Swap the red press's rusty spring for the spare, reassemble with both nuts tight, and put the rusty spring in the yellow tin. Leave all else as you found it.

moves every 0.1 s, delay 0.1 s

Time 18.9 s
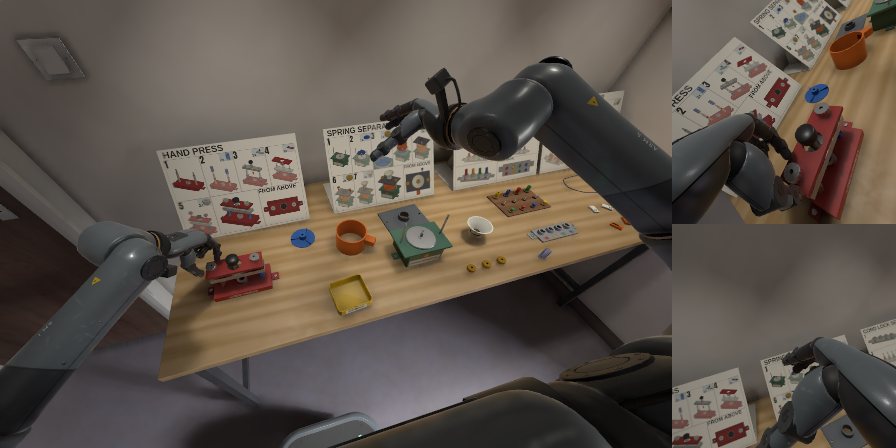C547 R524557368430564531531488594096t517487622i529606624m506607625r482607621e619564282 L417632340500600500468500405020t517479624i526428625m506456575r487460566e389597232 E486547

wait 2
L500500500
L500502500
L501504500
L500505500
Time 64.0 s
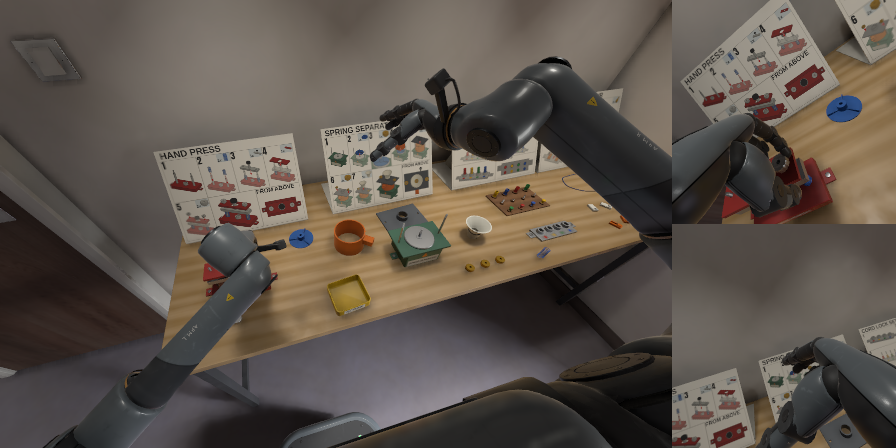C547 R524558368430564531531488594096t517487622i529606623m506607625r482607621e617564281 L447633343501600500540500408021t517478623i526425625m506456574r487460566e411613245 E486547

L487501498i499513499
L496500509i499509499
R506502502 L500500517i500501500
R505502503 L500500519i500497500
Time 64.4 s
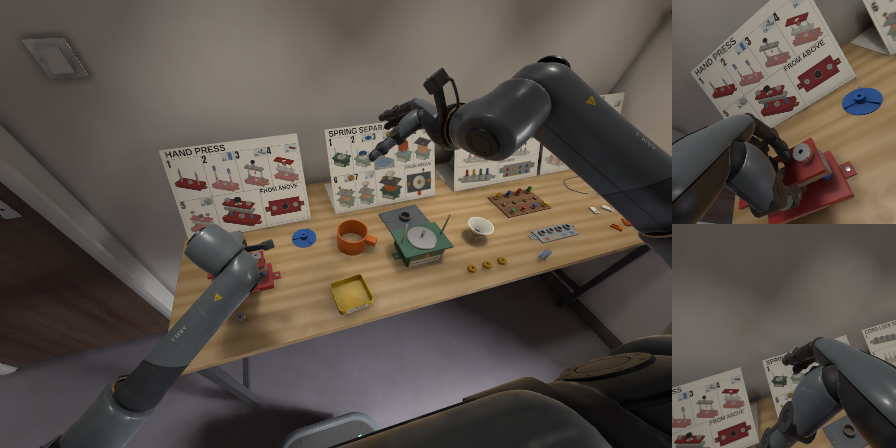C547 R524557368430564532531487594096t517487622i529606623m506607625r482607621e619563283 L440634344500600501543500410017t517478623i525433625m506456574r487460566e412613245 E486547

R501500500 L497500517500501500500
L496499513500501500500
L502499507
R500500500 L510499503500499500500
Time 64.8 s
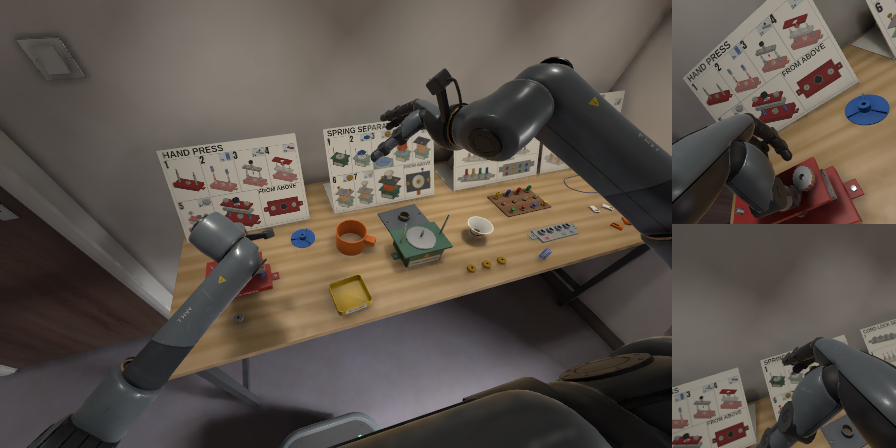C547 R524557368430564531531487594096t517487622i529606623m506607625r482607621e619564281 L439634351500600500542500409020t516479623i526430625m506456574r487460566e412611250 E486547

L515500503t502497500
L519500505t505497501
L519499507t508494501
L516499507501499500500t510490500
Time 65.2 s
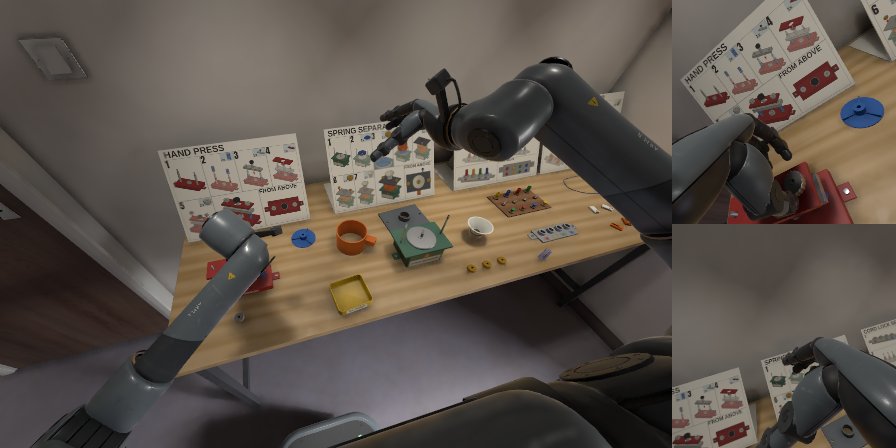C547 R524557368430564532531487594096t517487622i529606623m506607625r482607621e619564282 L444634352500600499542499409026t510485623i526430625m506456574r487460566e415612253 E486547

L510500500t507489499
R499500501 L504501489500499500500t502495499e497502494
L502500483t498501500
L503499483t497503500
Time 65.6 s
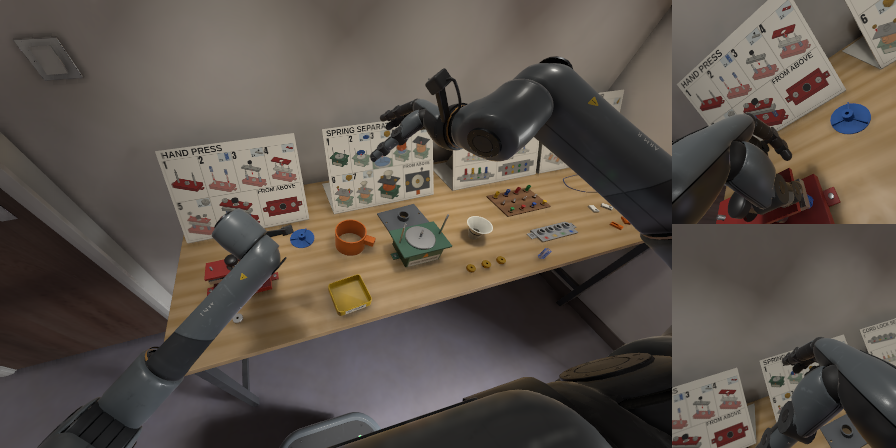C547 R524558368430564531531488594096t517487622i529606623m506607625r482607621e618564281 L448633351500600500543500410016t520475623i526430625m506456574r487460566e416612253 E486547

R499500499 L504499484
R500501501 L503500486
L497501492
R500500500 L490501497t499500500
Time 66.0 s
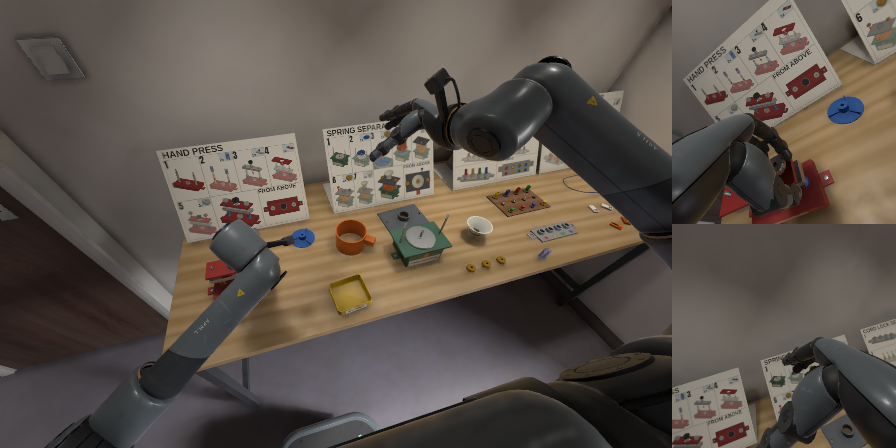C547 R524557368430564531531488594096t517487622i529606623m506607625r482607621e618563282 L450633345500600500544500410018t517478623i526430625m506456574r487460566e415614248 E486547

L484500497500499500500
R499499499 L479500495
R496499499 L476501492499497501500
L478502492i499510499
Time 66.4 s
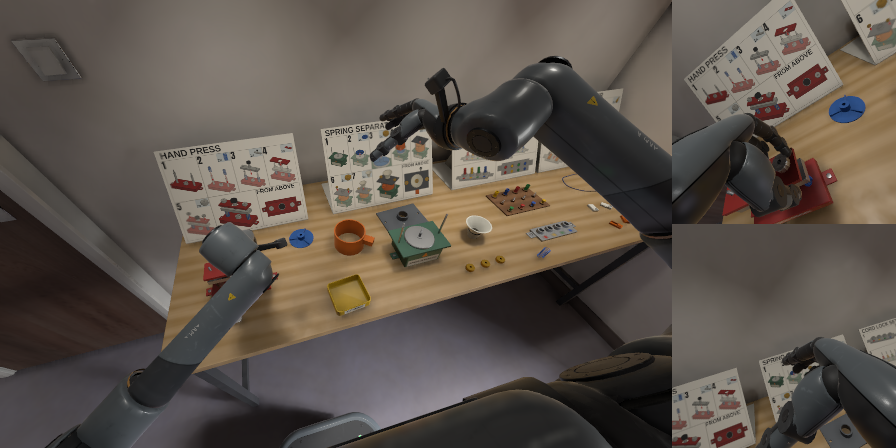C547 R524558368430564531531488594096t517487622i529606623m506607625r482607621e617563281 L445633343500600501543501410023t517478623i526421626m506456574r487460566e412613245 E486547

L484501511i499513499
L491499532
R505501502 L502499528i500501500
L511500513i500498500
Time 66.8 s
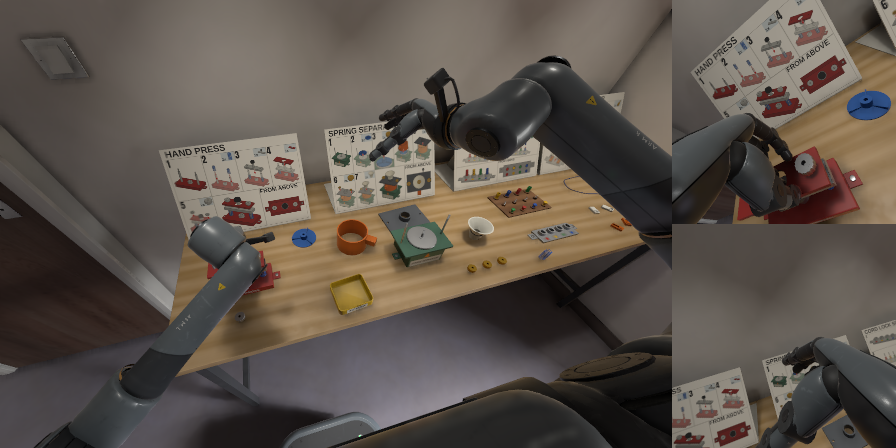C547 R524557368430564532531487594096t517487622i529606623m506607625r482607621e619563283 L439633350500600500545500411017t517478623i525432625m506456574r487460566e413612250 E486547

R501500499 L515500504e505499509
L518500504t506497500
L516500505t509495500i500499500
L512500506t511491500
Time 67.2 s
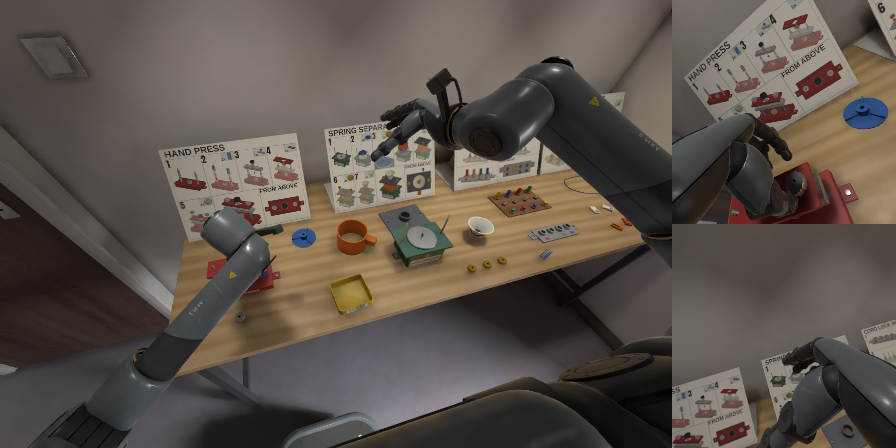C547 R525557368430564532531487594096t517487622i529606623m506607625r482607621e620564282 L444633353500600500545500411025t509484623i526430625m506456574r487460566e416611254 E486547

L507500506t509489500
R499500501 L503500504500499500500t505490499
R496499499 Lt500496500
L502499496500499500500t497501500
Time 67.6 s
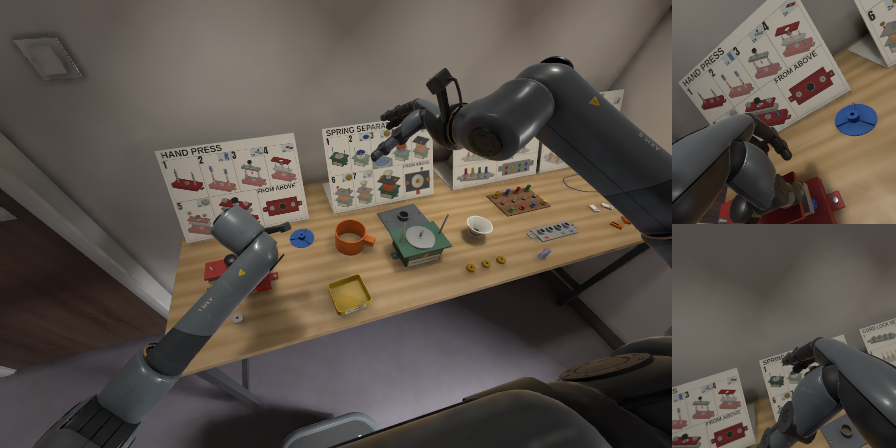C547 R524558368430564531531488594096t517487622i529606623m506607625r482607621e618563281 L447633354500600500545500411016t521476623i526429625m506456574r487460566e416611255 E486547

L507500480t496503500
R501500500 L510500467500499500500t497503500
L502499474
R499499499 L492499489
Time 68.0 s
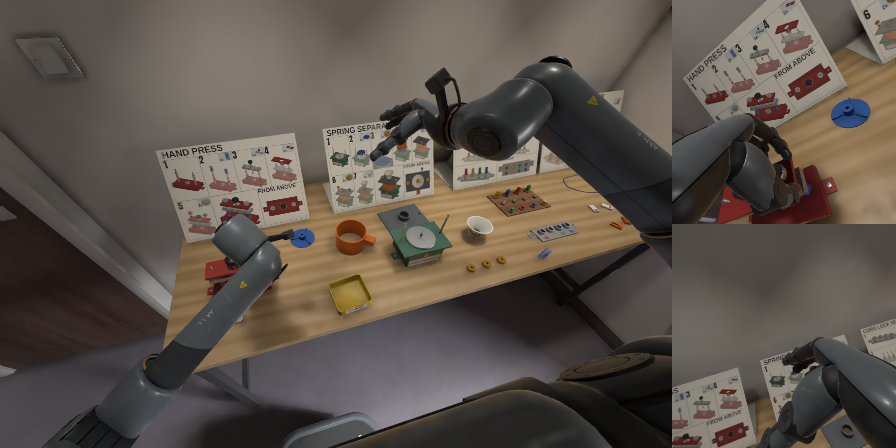C547 R524557368430564531531488594096t517487622i529606623m506607625r482607621e618563282 L449633346500600500546500411018t517477623i526429625m506456574r487460566e417613250 E486547

R499500500 L485501496
L478501495
R496499499 L475501492500497501500i500504500
L479501492i499511499e491497491
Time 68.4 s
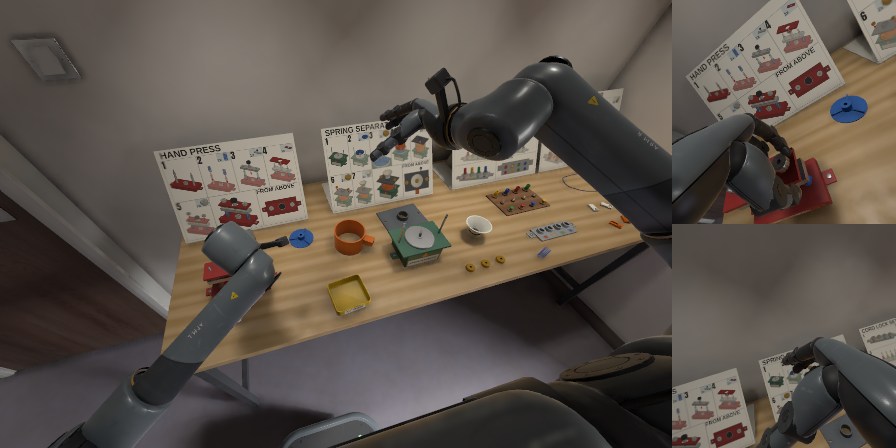C547 R524558368430564531531488594096t517487622i529606623m506607625r482607621e617563281 L445633343500600500545500411022t517477623i526421626m506456574r487460566e413614245 E486547

L484501511i499513499e495494508
L490500531e501492524
R505502502 L501500528i500499500
L510500513
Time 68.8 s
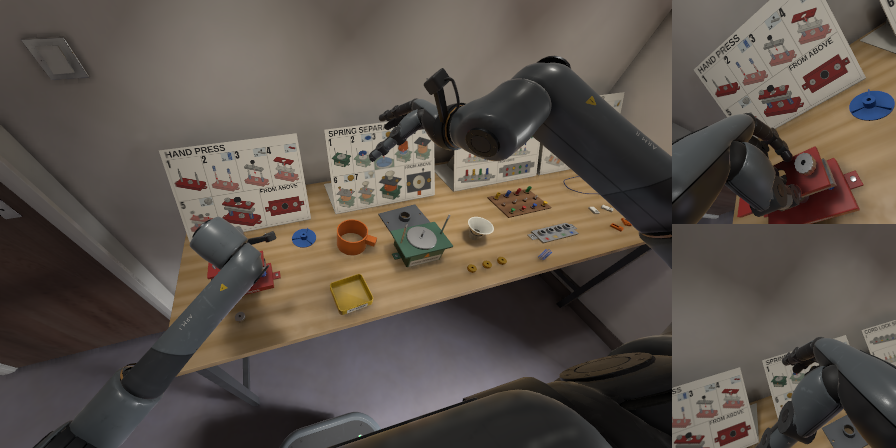C547 R524557368430564532531487594096t517487622i529606623m506607625r482607621e619563283 L439633349500600500547500412017t517478623i525432625m506456574r487460566e413612250 E486547

R501499499 L515499504
L519499505t506497500
L520500508t509495500
L517500510500499500500t510491500
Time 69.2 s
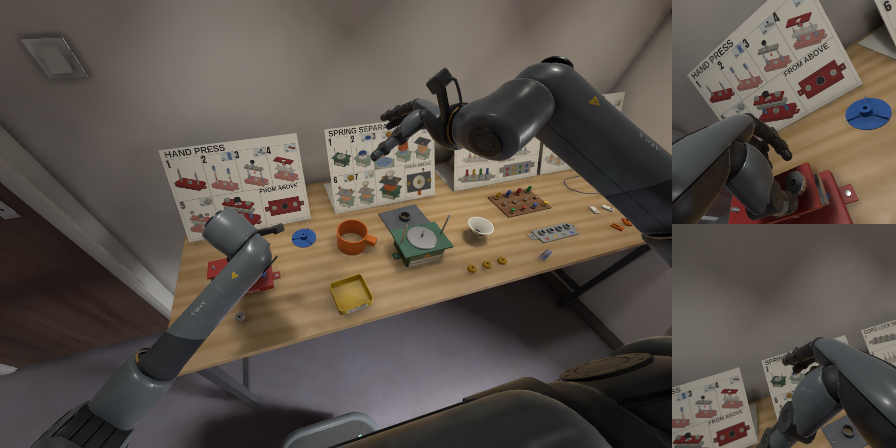C547 R525557368430564532531487594096t517487622i529606623m506607625r482607621e620564282 L444633353500600500547500412025t510485623i526430625m506456574r487460566e416612254 E486547

Lt508489500
Lt502496500
R496499498 L497500497t498500500
Lt497502500
